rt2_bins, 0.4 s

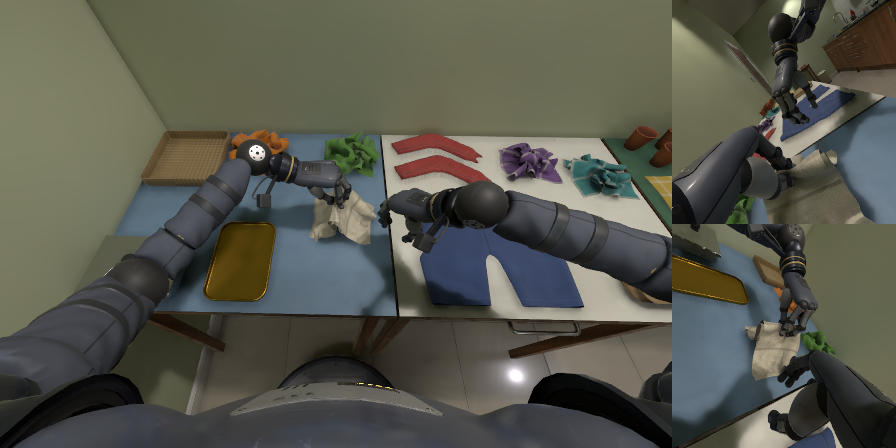R 443 -136 89, 2 2 -100, 75 66 3, 40, tips 15 19 124, 23 74 125, 6 74 125, -10 40 66, -21 39 60. L 526 -10 83, 0 -42 -91, -1 91 -42, 0, tips 13 -36 125, 24 -48 125, 5 -52 126, -10 -42 56, -22 -42 51. Base. Head 0 57. Camera 121 0 616, 54 0 -84, 0 -100 0

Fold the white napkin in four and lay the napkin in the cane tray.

0 130 117 135 126 129 131 147 128 128 128 128 128 128 128 128 128 128 128 128 128 128 128 128 128 153 148 128 130 255 128 128 128 128 128 128 128 128 128 128 128 128 128 128 128 128 128 128 128 128
